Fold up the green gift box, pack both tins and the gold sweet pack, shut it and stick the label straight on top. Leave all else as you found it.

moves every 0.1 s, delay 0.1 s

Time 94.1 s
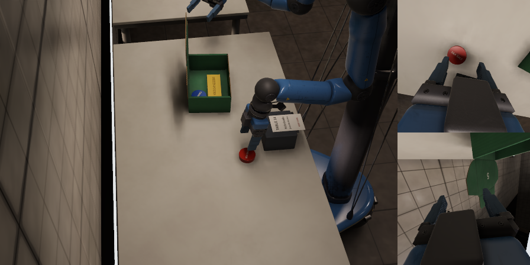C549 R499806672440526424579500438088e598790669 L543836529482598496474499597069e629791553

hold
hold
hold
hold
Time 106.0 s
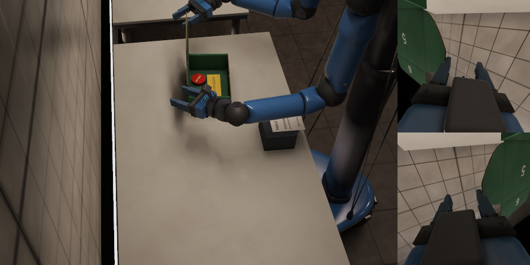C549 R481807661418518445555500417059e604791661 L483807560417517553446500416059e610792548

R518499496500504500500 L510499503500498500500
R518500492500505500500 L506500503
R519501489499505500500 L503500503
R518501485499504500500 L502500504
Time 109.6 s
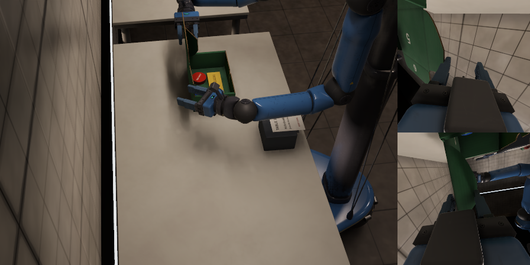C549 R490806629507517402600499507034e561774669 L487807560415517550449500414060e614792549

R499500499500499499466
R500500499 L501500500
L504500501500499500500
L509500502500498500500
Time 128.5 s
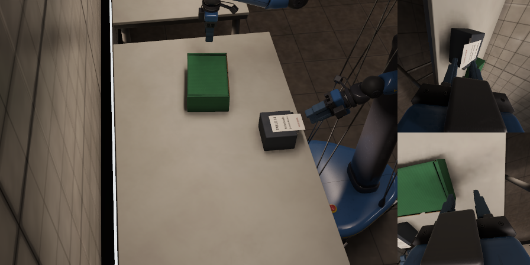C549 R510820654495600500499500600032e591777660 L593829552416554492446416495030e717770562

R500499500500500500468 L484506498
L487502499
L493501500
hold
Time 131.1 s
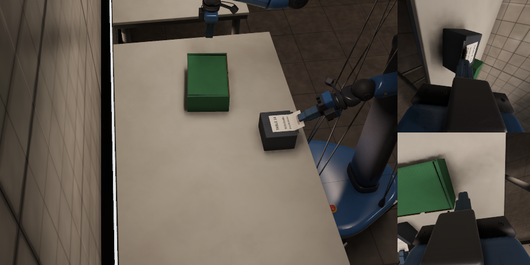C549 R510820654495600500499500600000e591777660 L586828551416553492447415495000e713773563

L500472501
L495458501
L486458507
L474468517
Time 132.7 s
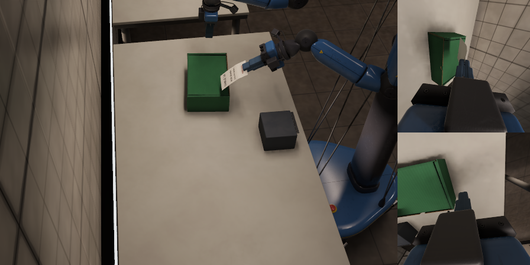C549 R510820654495600500499500600000e591777660 L535804592413550497450413498000e653792560

L462505532500502502500
L462505532
L466504529501502501500
L473503523
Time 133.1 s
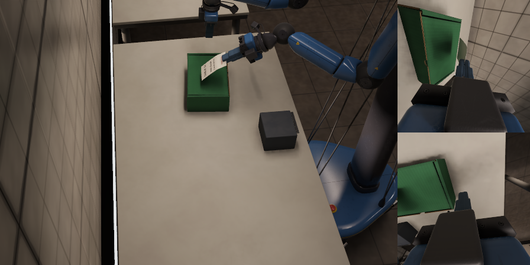C549 R510819654495600500499500600000e591777660 L518806607412548499452412500000e636789569

L483502514500501501500
L494501505
hold
hold
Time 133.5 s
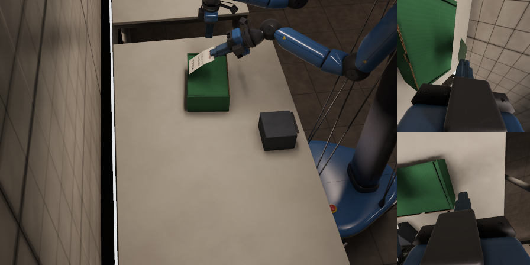C549 R510820654495600500499500600000e591777660 L511807612412547500453412500000e632787572

hold
hold
L499501500
hold
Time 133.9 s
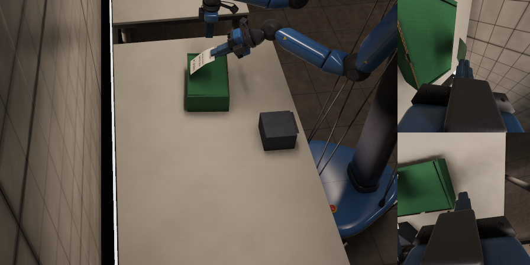C549 R510819654495600500499500600000e591777660 L512807612412547500453412500000e632787572

hold
hold
L503505499
L505512500
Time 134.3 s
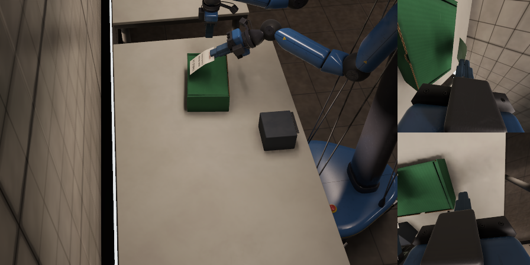C549 R510819654495600500499500600000e591777660 L512808612412547500453412500000e632787572

L505514500
R500500499 L504513500
R496500490 L504512500
R490501480 L505511500
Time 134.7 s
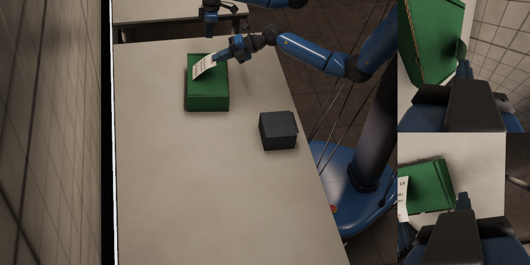C549 R509820653495600500499500600000e590777659 L514814612412547500453412500000e634788571

R484502469500500499500 L507512500
R481502462 L509515500
R480502458500501499500 L509518499
R481503458 L508520500
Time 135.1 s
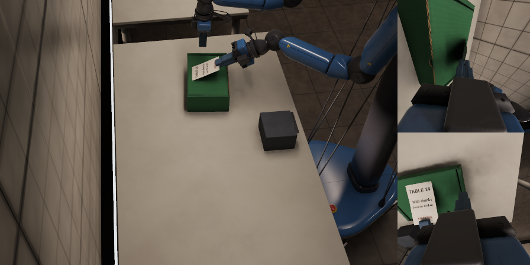C549 R501821637497600500500500600000e582769652 L517820612412547500453412500000e637789570

R484505458 L507519500
R489508458 L504515500
R497512458 L502508500
R504515460500500500500
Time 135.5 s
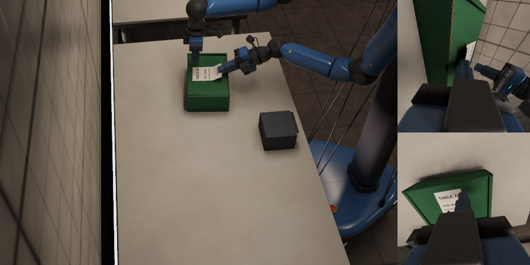C549 R497825618497600500500500600000e574759642 L519827612412547500453412500000e638789570

R505517476
R502515493
R500509500
hold
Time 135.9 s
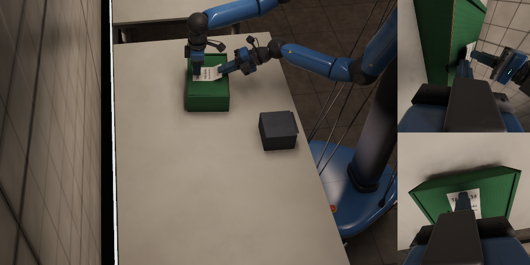C549 R498830612497600501500499600000e573756639 L519827612411547500453411500000e638789570

R500504501 L501501501500500499500
hold
hold
L500500501500500500513
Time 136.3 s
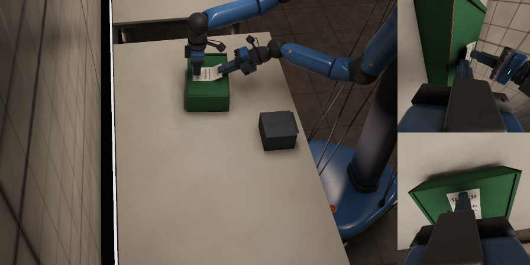C549 R498830612497600501500499600000e573756639 L519827612412547500453412500000e638789570

hold
hold
hold
L502499500
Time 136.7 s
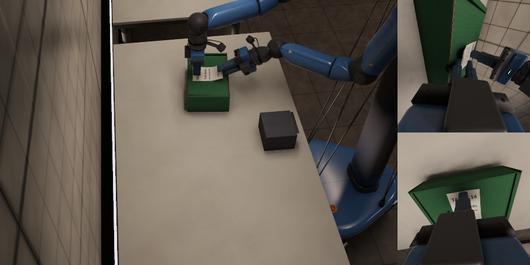C549 R498830612497600500500500600000e573756639 L519827612412547500453412500013e638789570

L505499500
L509498500
L515497500
R500503501 L518496496
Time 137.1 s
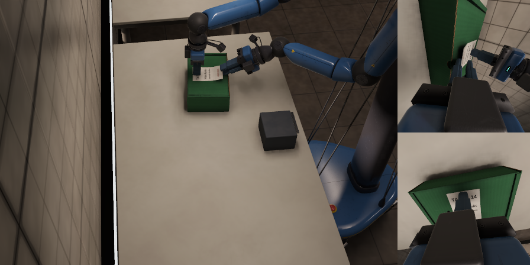C549 R498830612497600500500500600000e573756639 L524826612412547500453412500013e641790568

R500499501 L513488482500500499500
R502494501 L506481466
R513494500 L504484456
R524499500 L505492451500500499500
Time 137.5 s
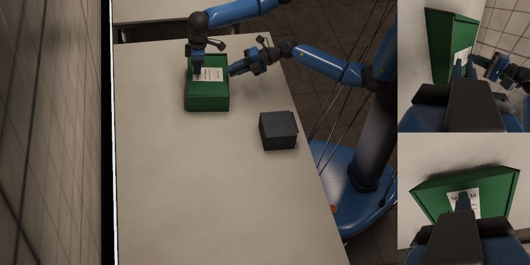C549 R500829612497600500500500600000e576760640 L527820599412548500452412500013e650792561

R520505501 L506497450
R508508501 L506497451
R501506500 L504495452500499499500
L503493453
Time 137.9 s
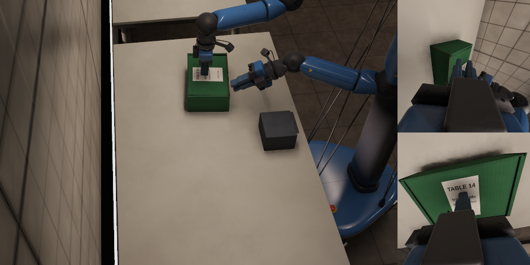C549 R505830612497600500500500600000e581765641 L530818577413549500451413500013e658792557

R499498500 L502493460500500499500
R501494500 L502495471
R513494500 L501497485
R525498500
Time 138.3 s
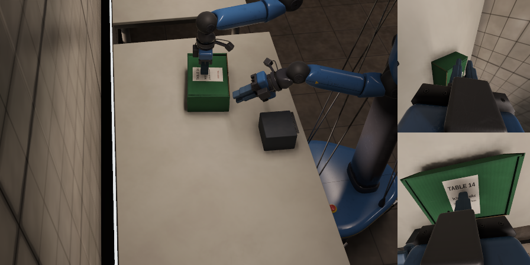C549 R507829612497600500500500600000e583768641 L531816564414550501450414499013e661792557

R520505501
R507508501
R500506500
hold
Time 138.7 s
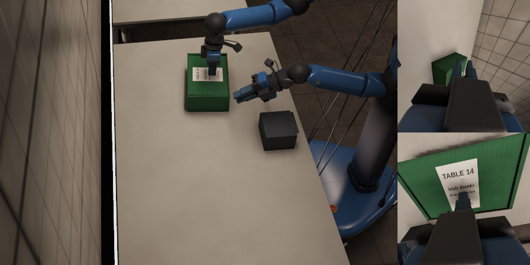C549 R512831612497600500500500600000e588771642 L531815564413550500450413500013e661792557

R499498500
R502494500
R513494500
R524498500
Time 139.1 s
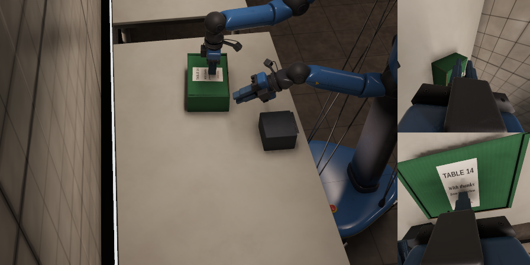C549 R514829612497600500500500600000e590773643 L531816564414550500450414500013e661792557

R520505500
R508508500
R500506500
R498502500
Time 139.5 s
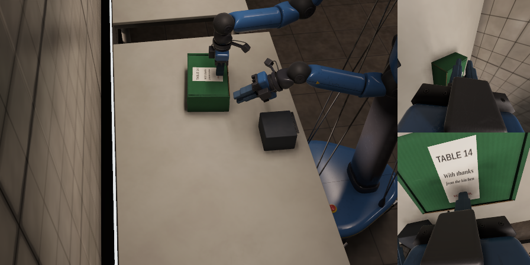C549 R520831612497600500500500600000e594776644 L531815564413550500450413500013e661792557

R499498500
R499494500
R499494500
R500496501
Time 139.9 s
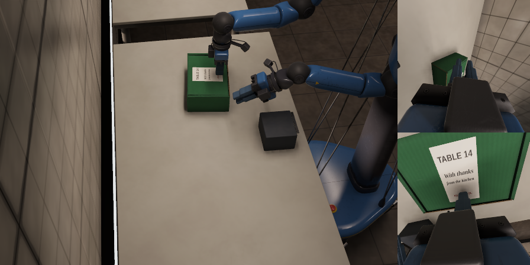C549 R519829612497600500500500600000e594776644 L531816564414550500450414500013e661792557

L501499500
hold
R500497502500500500540 L500500500500500500540
R499483513500500501540 L500500500500500500540
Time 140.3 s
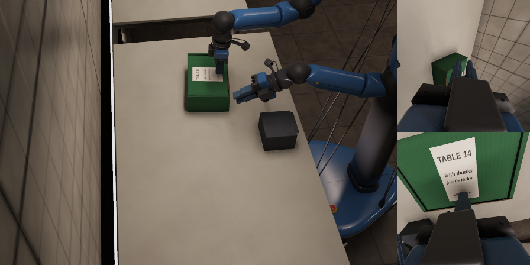C549 R519828612497600500500500600000e594776644 L531816564413550500450413500013e661792557

R499470526500500502540 L500500500500500500540
R500474539500500504540 L500499500500500500540
R500486549500500506540 L501499501499500500540
R500493552500500507540 L501499501499500500540
